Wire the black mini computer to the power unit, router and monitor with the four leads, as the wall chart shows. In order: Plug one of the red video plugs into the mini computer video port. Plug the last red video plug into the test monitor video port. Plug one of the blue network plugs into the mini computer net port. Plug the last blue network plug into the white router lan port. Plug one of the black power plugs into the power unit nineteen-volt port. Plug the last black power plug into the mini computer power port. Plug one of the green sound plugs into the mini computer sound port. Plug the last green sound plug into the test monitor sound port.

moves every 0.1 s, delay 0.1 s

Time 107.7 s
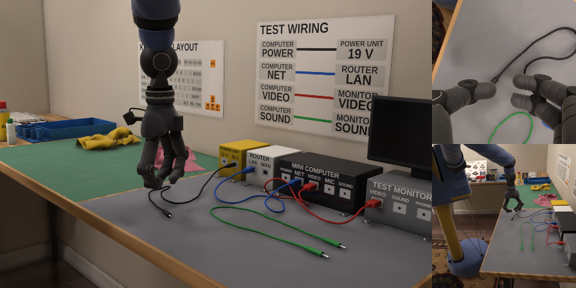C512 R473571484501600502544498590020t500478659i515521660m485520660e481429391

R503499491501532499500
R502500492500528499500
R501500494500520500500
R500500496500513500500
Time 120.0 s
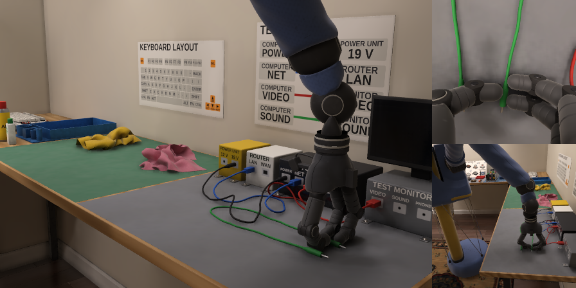C512 R553587443503600502574497567004t500487655i515514657m485514657e481423400

Rt500506499m500495499
Rt500507497i500494498m500494498
Rt500507497i500493498m500493498
Rt500508496i500492497m500492497
Rt500509496i500492497
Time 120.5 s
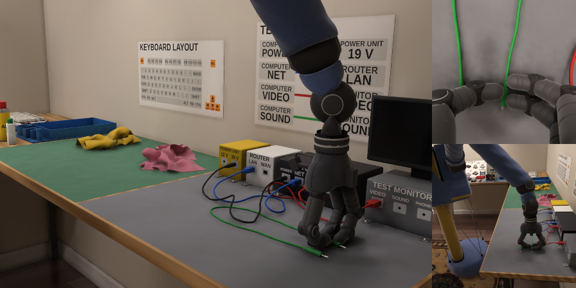C512 R553587443503600502574496567002t500488656i515512658m485513658e481423400

R498499499i500491496m500491496
R498496499t500510495
R499493499t500511494i500490496m500490496
R499489500t500512493i500490495m500489495
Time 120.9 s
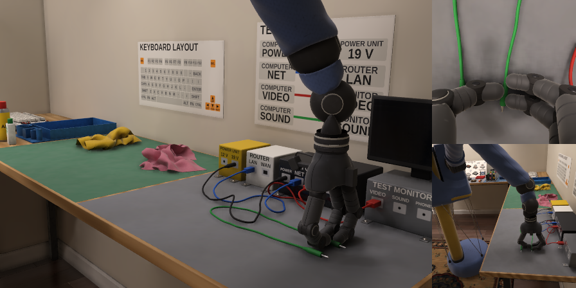C512 R553586443503600502574497567001t500489657i515512659m485513658e480422400

R499484501500494500500i500489495
R499480504500486500500t500513492i500488494m500488494
R499479508499478500500t500514492
R500481512499471500500e497484522
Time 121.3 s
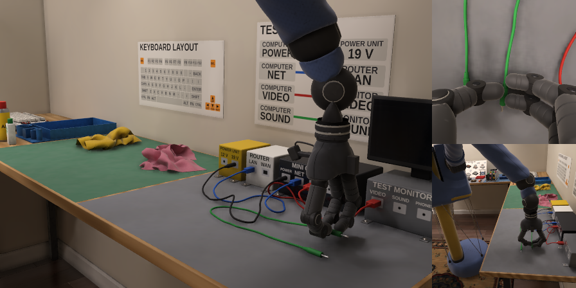C512 R553580444503600502567497574000t500489657i515511659m485512659e478418401

R500483516499467501500t500515491i500487493m500487494e498485526
R500486518500466501500e499488527
R500488520500466501500t500516489i500486492m500485492
R500491520499466500500
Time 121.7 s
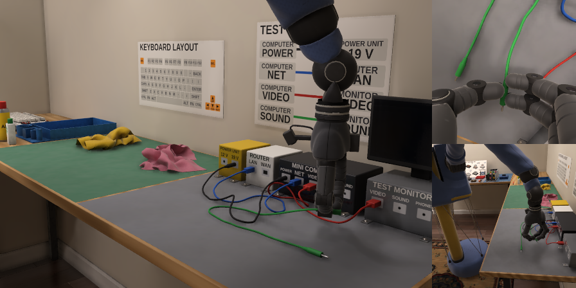C512 R553573450501600502528498596000t500489658i515511660m485512660e477411410

R500494522499466500500t500517488i500485491
R500498523500466500500
R500502522500467500500t500518487i500484491m500484491e504500533
R502505522500467500500e504501536
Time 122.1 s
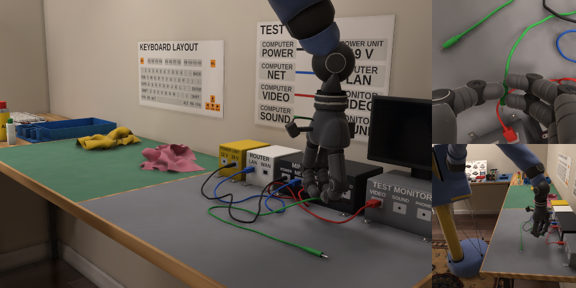C512 R554570460499600501479499598000t500489658i515511660m485512660e477408422

R505507521500467500500
R507509519500467499500t500519486i500483490m500483490
R508510515500477499500
R508509512500490499500
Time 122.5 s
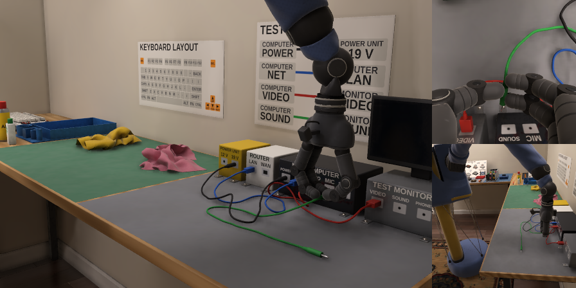C512 R557573469499600500436500577000t500489658i515511660m485512660e479408437

R507508507
R505505505
R502502502
hold
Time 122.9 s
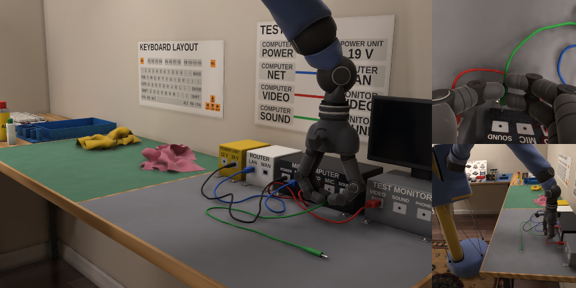C512 R560577472499600499429500570000t500489658i515511660m485512660e482412441

hold
hold
hold
hold
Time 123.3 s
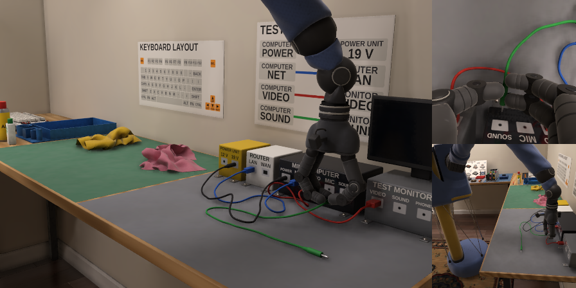C512 R560577473500600500429500571000t500489658i515511660m485512660e482413441

R499499499
R499499498
hold
hold
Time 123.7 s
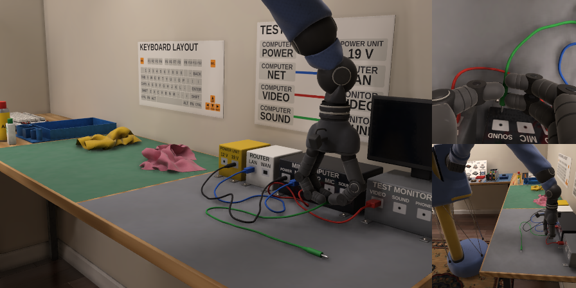C512 R560577473500600500429500571000t500489658i515511660m485512660e482412441

hold
R500499500
R501499502499500501500
R502499503498500502500
R503499504498500502500
R503498504498500502500
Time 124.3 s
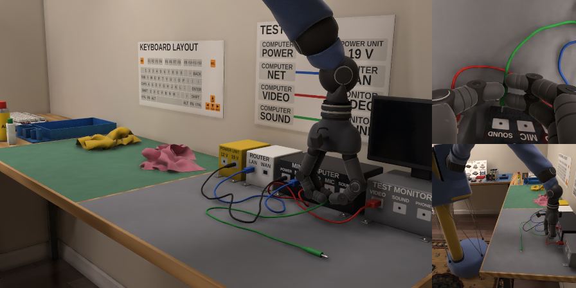C512 R561576473498600498429500571000t500489658i515511660m485512660e482413443

R502498504498500502500
R503498504498500502500
R503499504
R503500503
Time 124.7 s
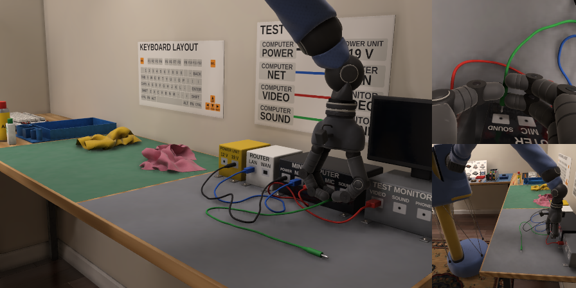C512 R563576475495600495429500571000t500489658i515511660m485512660e483415447

R503500503
R503499504
R503499504
R503500503
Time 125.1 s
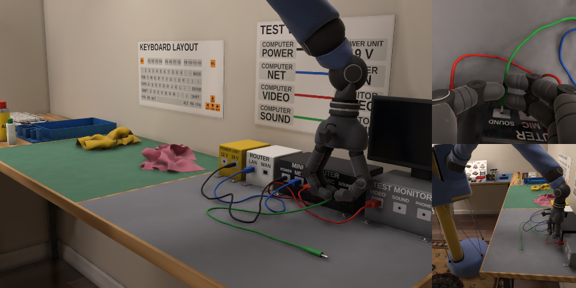C512 R565576477494600495429500571000t500489658i515511660m485512660e484417448

R503500503
R504500504
R504500504
R504500504
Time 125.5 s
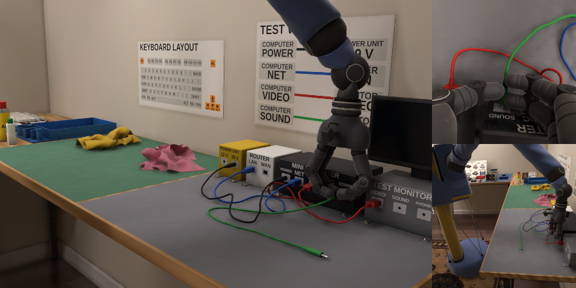C512 R566576478495600495429500571000t500489658i515511660m485512659e484418450

R505500505
R505500505
R506500505
R507500507
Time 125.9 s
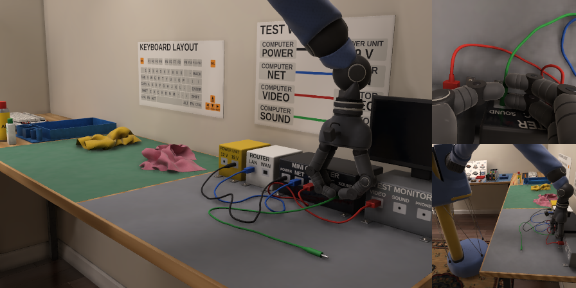C512 R567576479495600495429500570000t500489658i515511660m485512659e485419450

R509500508
R510500509
R500501500
hold
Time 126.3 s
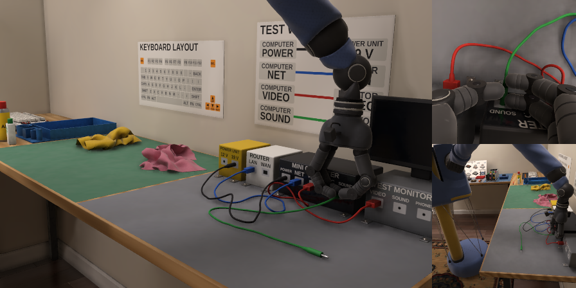C512 R568576479495600495429500570000t500489658i515511660m485512659e485420451

R500501500
hold
hold
hold
